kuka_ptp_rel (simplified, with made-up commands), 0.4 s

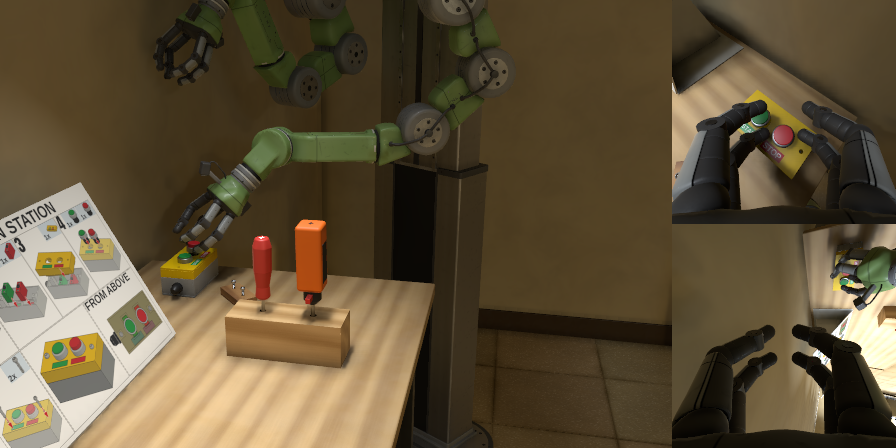R joints -3 -32 88 97 113 150 5, 481 -196 405, 64 -4 -77, -29 91 -29, 18, tips 18 -17 147, 18 17 146, -18 17 147, -18 -17 147. L joints -36 -28 64 55 -4 -53 128, 547 -73 93, 71 -25 -66, -32 -95 1, 38, tips 19 27 146, 18 -27 147, -18 -25 147, -18 25 146. Torso joints 816. Base. Camera 1309 1132 579, -66 -68 -31, -72 70 0

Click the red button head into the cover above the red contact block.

R: GRIP(18.4)
L: PTP_REL {A1 0.01, A2 -1.10, A3 1.66, A4 1.16, A5 1.09, A6 -1.95, A7 -0.16}
L: GRIP(34.7)
L: SET_thumb({thumb_x 0.0, thumb_y -1.1, thumb_z -0.2})
L: SET_index({index_x 0.0, index_y 1.2, index_z 0.2})
L: SET_middle({middle_x 0.0, middle_y 0.9, middle_z 0.0})
